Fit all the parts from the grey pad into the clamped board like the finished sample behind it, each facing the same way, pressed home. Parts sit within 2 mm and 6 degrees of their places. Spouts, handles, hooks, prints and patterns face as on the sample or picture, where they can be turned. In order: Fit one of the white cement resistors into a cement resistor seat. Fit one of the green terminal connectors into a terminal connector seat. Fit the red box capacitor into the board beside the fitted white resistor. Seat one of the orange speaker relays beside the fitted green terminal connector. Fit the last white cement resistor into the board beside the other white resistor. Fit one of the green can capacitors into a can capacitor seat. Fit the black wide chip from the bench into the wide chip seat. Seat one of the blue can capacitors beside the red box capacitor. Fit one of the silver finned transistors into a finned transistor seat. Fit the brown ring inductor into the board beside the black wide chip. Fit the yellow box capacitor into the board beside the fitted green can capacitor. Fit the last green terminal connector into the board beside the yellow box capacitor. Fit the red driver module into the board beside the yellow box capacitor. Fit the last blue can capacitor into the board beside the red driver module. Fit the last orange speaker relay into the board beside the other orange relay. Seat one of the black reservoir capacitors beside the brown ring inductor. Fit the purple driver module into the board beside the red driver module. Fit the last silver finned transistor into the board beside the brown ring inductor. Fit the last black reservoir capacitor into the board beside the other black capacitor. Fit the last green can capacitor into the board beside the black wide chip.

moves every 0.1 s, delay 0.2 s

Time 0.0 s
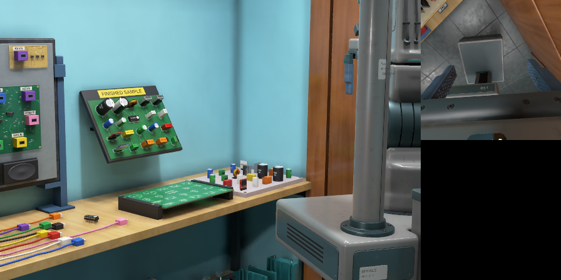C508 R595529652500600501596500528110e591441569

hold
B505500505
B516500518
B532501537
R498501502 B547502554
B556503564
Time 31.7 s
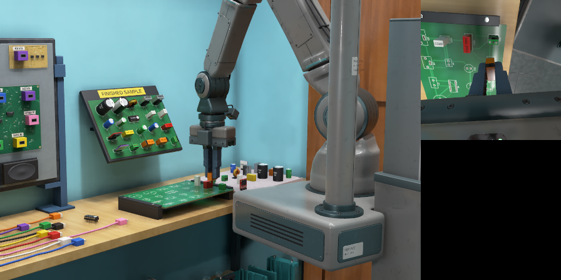C508 R498584661500600500581500442012e529453622

hold
hold
R500500500
R500500500500500500500
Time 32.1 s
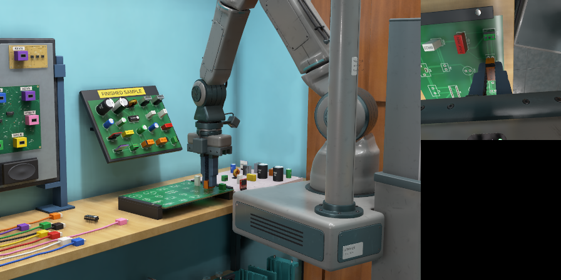C508 R497588660500600500575500434012e525455623

hold
R500502500
R500504500
R500506500
R500506500
R500508500
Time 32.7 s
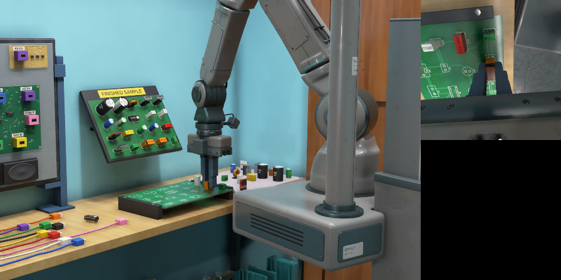C508 R497589660500600500575500434012e524456623

R500510500
R500513500
R500514500
R500512500
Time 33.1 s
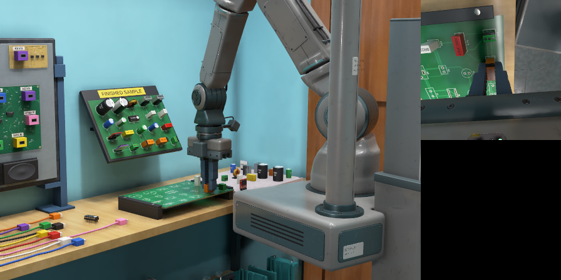C508 R497591660500600500575500434012e523457624

R500511500
R500507500
R500503500
R500501500
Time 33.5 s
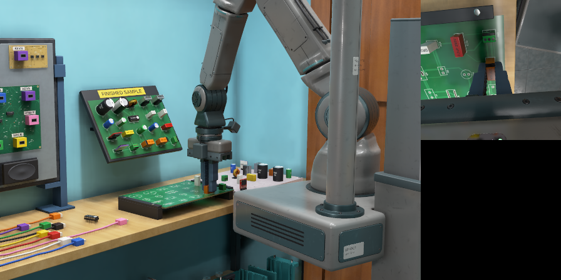C508 R497592660500600501575501434012e523457624

R500499500
R500498500
hold
hold
R500498500500500500510
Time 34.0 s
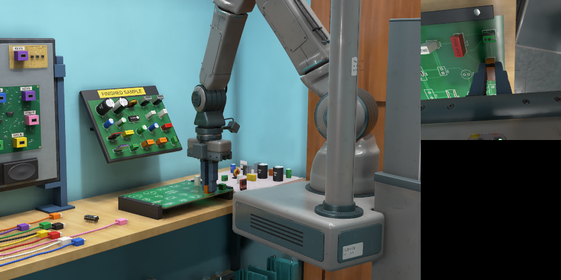C508 R497592660500600500575500434012e523457624

R500498500500500500507
hold
hold
R500497500
R500490500
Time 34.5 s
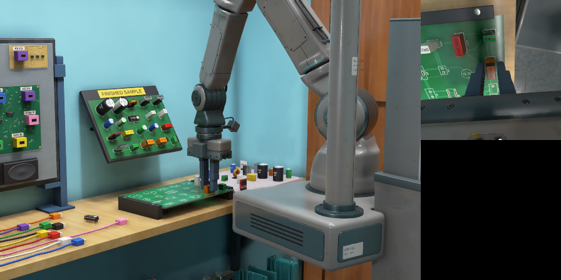C508 R496591660500600500575500434019e523457624

R501483501
R502480504
R506483513
R511491525
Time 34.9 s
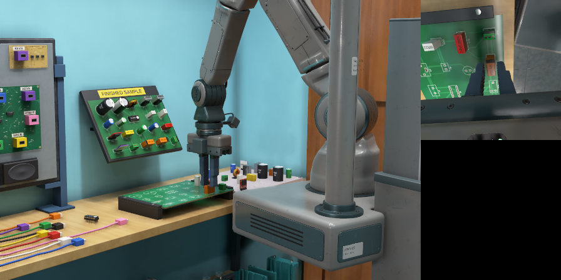C508 R497586660500600500575500434019e527454621

R517497537500501500503
R521500545
R523500550
R523500552
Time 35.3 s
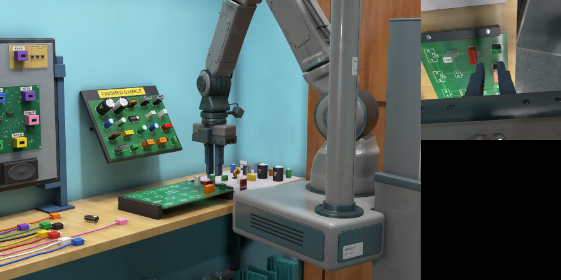C508 R502583671500600500574500433022e529455627

R523501552
R523502551
R522506546500500500500
R518511538
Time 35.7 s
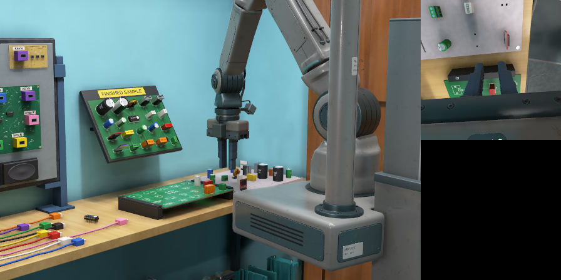C508 R510583690500600500574500433022e531458636

R512514526
R506514513
R502510504
hold
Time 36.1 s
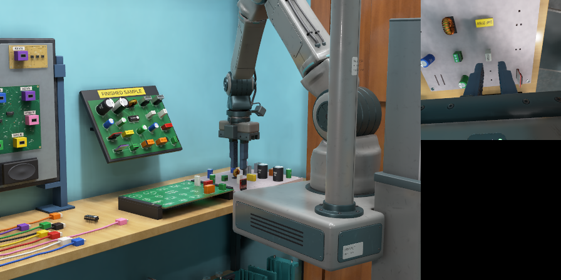C508 R518587707500600500574500433022e532465649

R500501500
R500500500
hold
R500502500
R500507500
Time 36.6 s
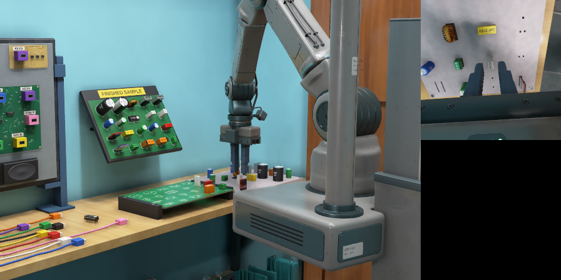C508 R518589707500600500574500433022e531466650

R500511500
R500513500
R500511500
R500508500
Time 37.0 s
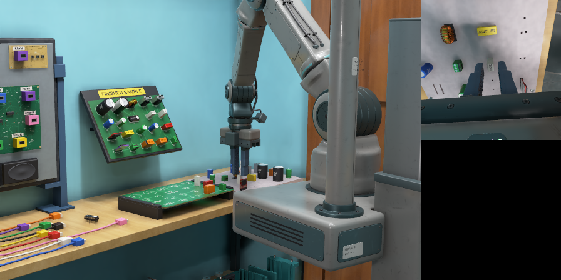C508 R518592707500600500574500433022e530467652

R500504500
hold
hold
R500500500500500500478
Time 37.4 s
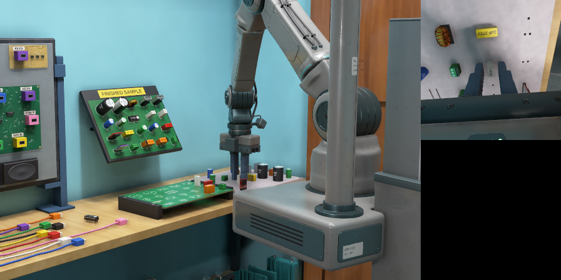C508 R518595707500600500574500433022e530469653

hold
hold
hold
R500496500
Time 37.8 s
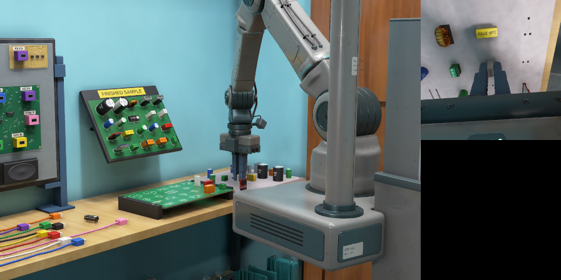C508 R518595707500600500574500433009e530469653

R500489500
R500480499
R499471498
R494467494
R486468488
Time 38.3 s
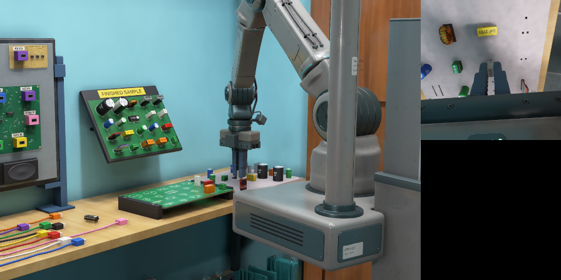C508 R518590707500600500574500433009e531465649

R478475479
R470485472
R465494467
R463499466
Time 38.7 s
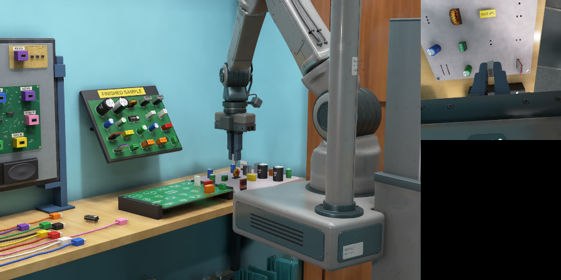C508 R513579702500600500574500433009e532460641

R463500465
R463500466
R464503467
R466508468
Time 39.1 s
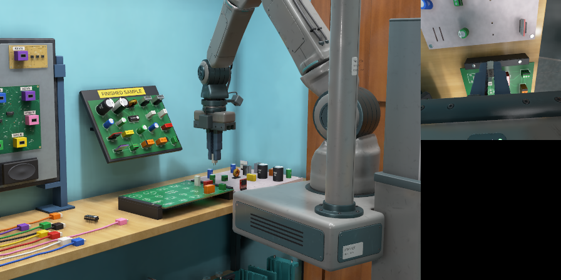C508 R498577688500600500574500433009e527458632

R472514473
R480520480
R488521489
R495518496
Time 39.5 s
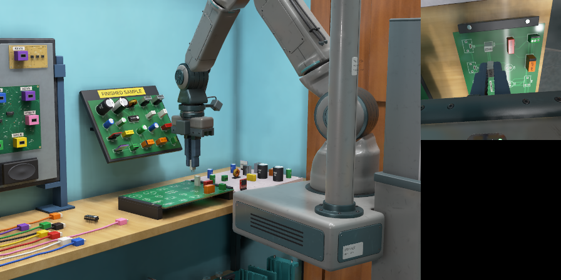C508 R484580675500600500574500433009e521459626

R499511499
R501505500
hold
hold
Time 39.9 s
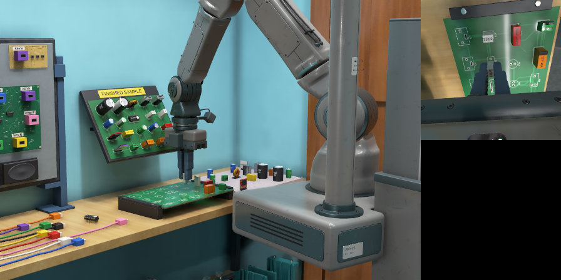C508 R481587673500600500574500433009e517462627

hold
R500502500
R500504500
R500505500
R500505500
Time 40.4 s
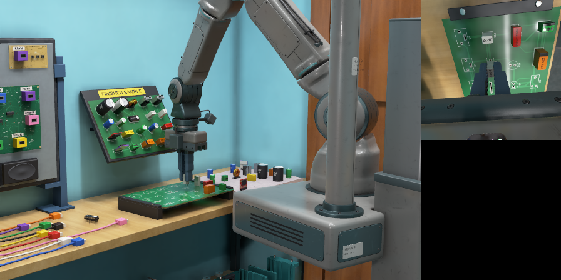C508 R481588673500600500574500433009e516463628

R500508500
R500510500
R500512500
R500512500
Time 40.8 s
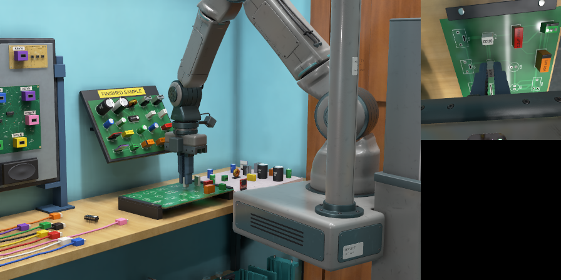C508 R481590673500600500574500433009e515464629

R500511500
hold
R500507500
R500503500
R500501500
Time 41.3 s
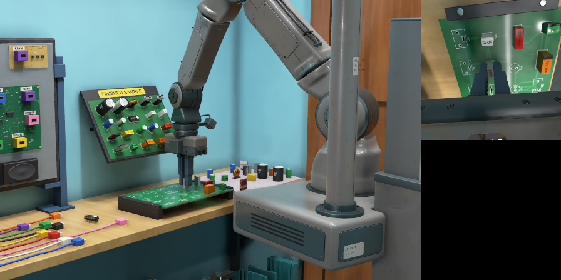C508 R481591673499600500574501433009e515464629

R500499500
R500498500
hold
hold
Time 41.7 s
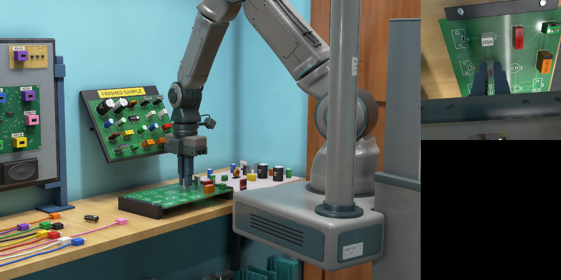C508 R481591673500600500574500433009e515464629

R500498500500500500510
R500498500500500500507
hold
hold
R501497500
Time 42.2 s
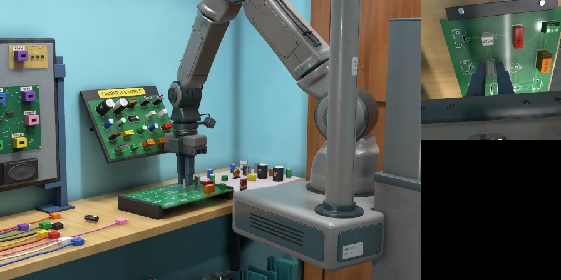C508 R481590673500600500574500433016e515464629

R501490500
R501481502
R502475504
R506476511500500500511
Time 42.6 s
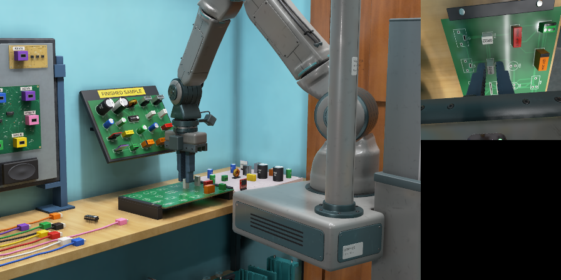C508 R481586673500600500574500433016e517462627

R511484522
R517493534
R522498543
R524502547
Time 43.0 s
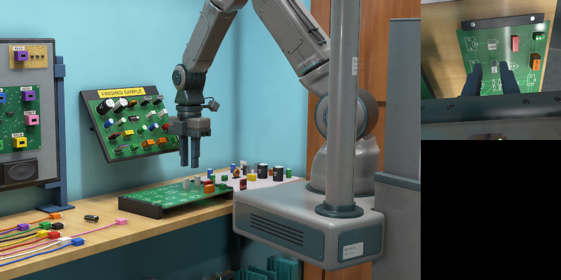C508 R484579679500600500574500433027e521459627

R525507547
R522513542
R518519535
R512520524
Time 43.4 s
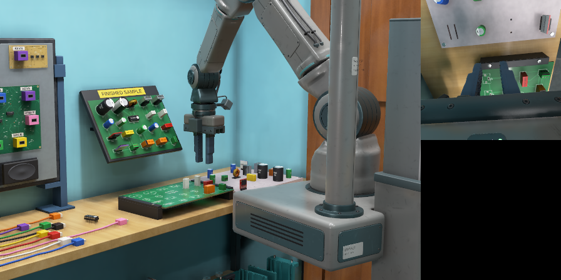C508 R494581698500600500574500433027e523463638

R507518513
R503511505
R500505501
hold
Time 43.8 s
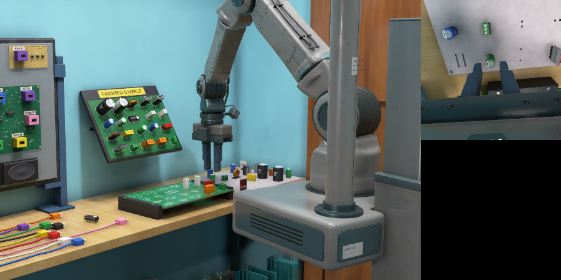C508 R499588706500600500574500433027e522469647

R500500499500499500500
hold
hold
R500505500
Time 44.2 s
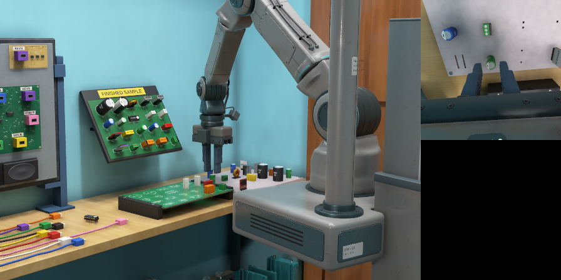C508 R499589706500600500575500434027e522470648

R500510500
R500513500
R500512500
R500509500
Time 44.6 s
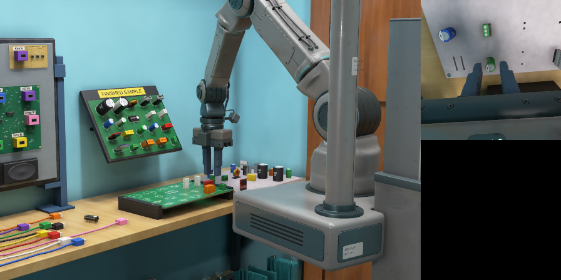C508 R499592706500600500575500434027e521471649

R500506500
hold
hold
R500500500500500500473
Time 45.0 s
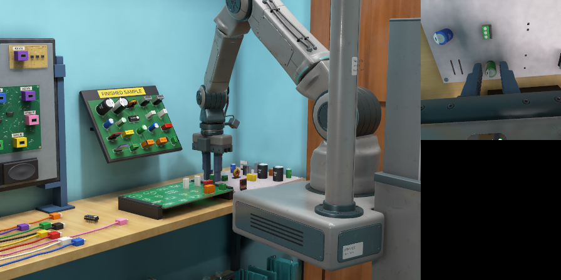C508 R499595706500600500575500434027e521473650

hold
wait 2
R500499500
R500493500
R500485500
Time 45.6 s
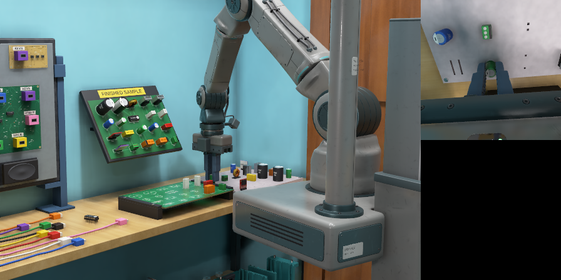C508 R499595706500600500575500434014e521473650

R500475499
R499469497500497500500
R495467491500491500500
R491471485500486500500
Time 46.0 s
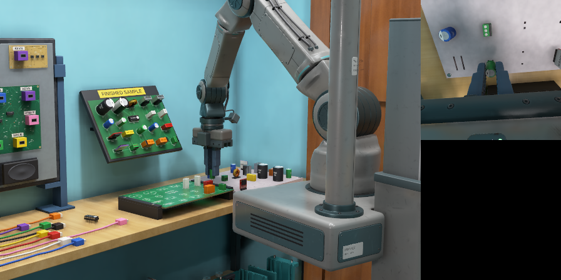C508 R499590706500600500575500434014e522470648

R487481479500482500500
R485491476499481500500
R485498475499480500500
R485500474500480500500
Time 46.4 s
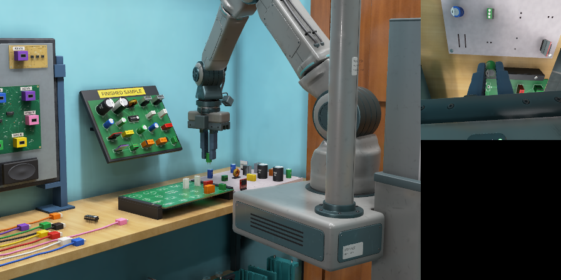C508 R495578701500600500585500448014e526463641

R485500474500480500500
R484499474500480500500
R485500475500480500500
R485500474499480500500
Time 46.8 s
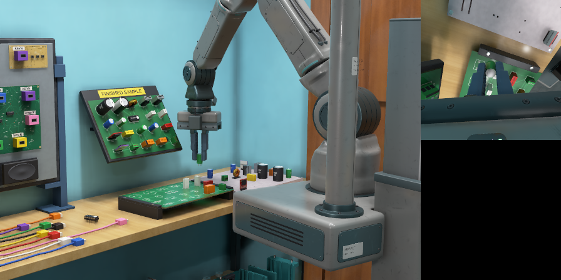C508 R488578689500600500597500478014e526460635

R485500474499480500500
R485500475500481500500
R485500474500480500500
R485500474500480500500
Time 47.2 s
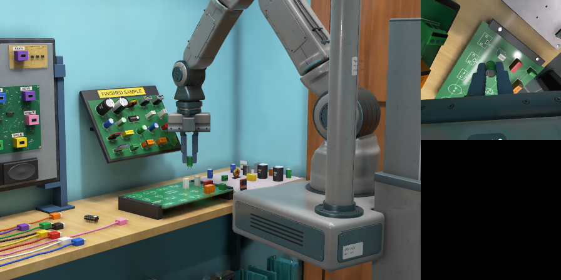C508 R483578680500600500600500503014e526459633

R485500475500480501500
R484500474499481501500
R485500474499480500500
R485501474500480500500
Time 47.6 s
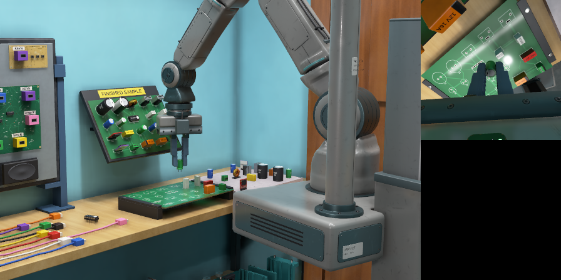C508 R476578668500600500594500534014e525457629

R485504474500480500500
R485509475500481500500
R486516478500481500500
R489521481500483500500
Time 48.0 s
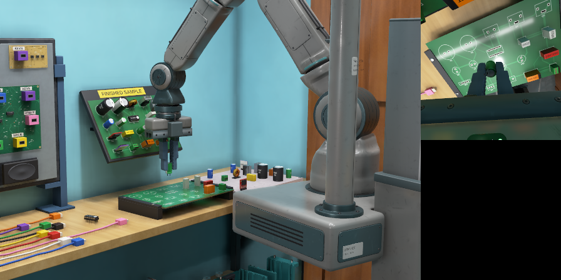C508 R470578658500600500583500556014e523457627

R493520487500488500500
R497515494500494500500
R499508499
hold
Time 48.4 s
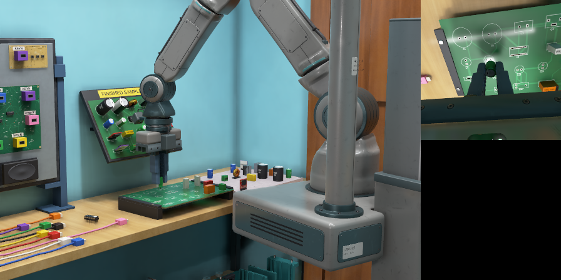C508 R466586650500600500568500574014e518461627

hold
hold
R500501500
R500503499
R501505499
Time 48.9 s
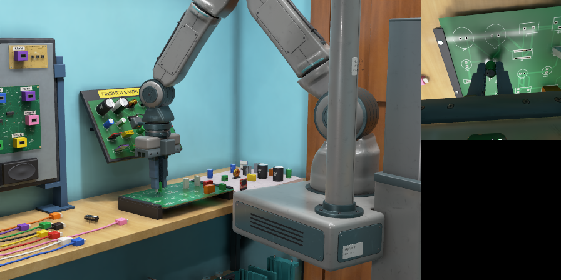C508 R465588650500600500566500575014e517462627

R501505500
R500507500
R500510500
R500511500
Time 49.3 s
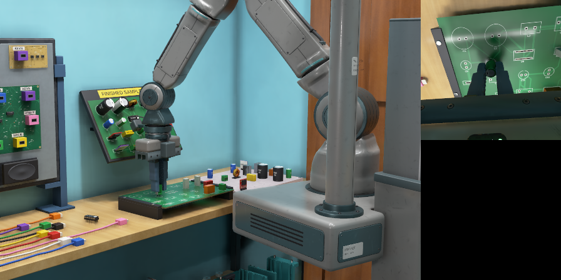C508 R465589650500600500566500575014e516463628

R500511500
hold
hold
R500507500
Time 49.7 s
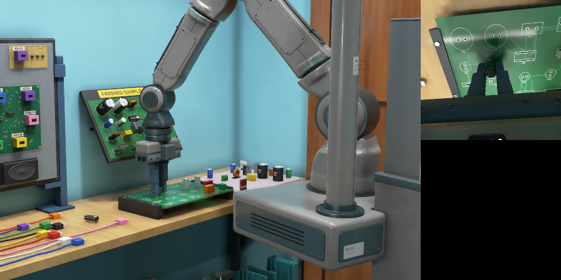C508 R465591650500600500566500575014e515464628

R500503500
R500501500
R500499500
R500498500
hold
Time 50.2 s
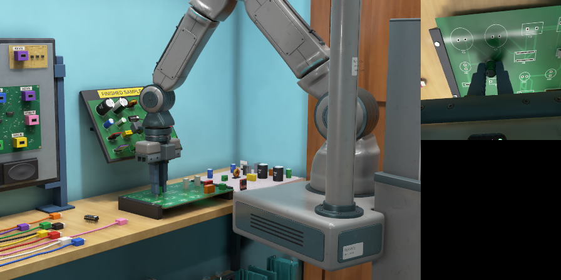C508 R465591650500600500566500575014e515463628

hold
R500498500500500500510
R500498500500500500508
hold
hold
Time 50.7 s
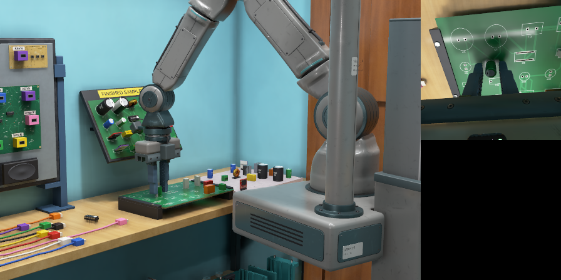C508 R465590650500600500566500575022e515463628

R500497500
R500490500
R500483500
R500480500
R496484497500499500500
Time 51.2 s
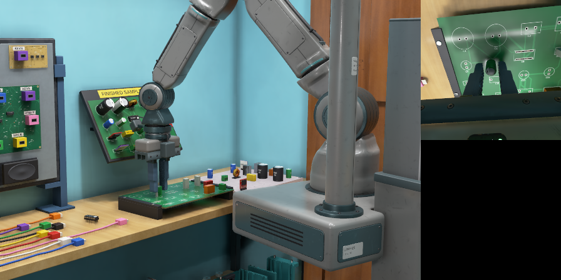C508 R465588650500600500566500575022e517461627

R490491491500497500500
R482498484500495500512
R475501477500494500500
R469501472500494500500
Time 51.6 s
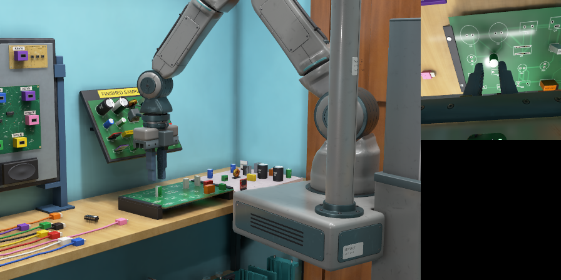C508 R463582648500600500565500576022e519460625

R466500469500494500500
R465500469500494500500
R465501469500494500500
R465506469500494500500
